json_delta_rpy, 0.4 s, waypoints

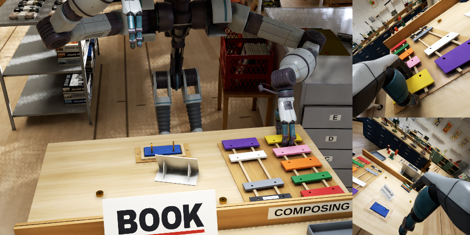R 621 -269 497, 0 0 -100, 100 0 0, 119, tips 21 -14 152, 30 130 154, 6 130 155. L 701 327 32, 0 0 -100, -100 2 0, 64, tips 21 -16 153, 30 -100 155, 6 -100 155. Base. Camera 2137 -360 1022, -85 14 -50, 17 99 -2

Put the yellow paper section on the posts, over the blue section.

{"right": {"position": {"x": -0.3, "y": 0.0, "z": 0.2}}, "left": {"position": {"x": 0.0, "y": -0.1, "z": 0.2}, "rotation": {"roll": 0.0, "pitch": -0.1, "yaw": 0.0}, "grip": 0.44, "thumb": {"thumb_x": 0.0, "thumb_y": -5.0, "thumb_z": 0.0}, "index": {"index_x": 0.0, "index_y": 6.1, "index_z": 0.0}, "middle": {"middle_x": 0.0, "middle_y": 6.0, "middle_z": 0.0}}, "base": {"forward": 0.0, "left": 0.1, "turn_left": 0.0}}
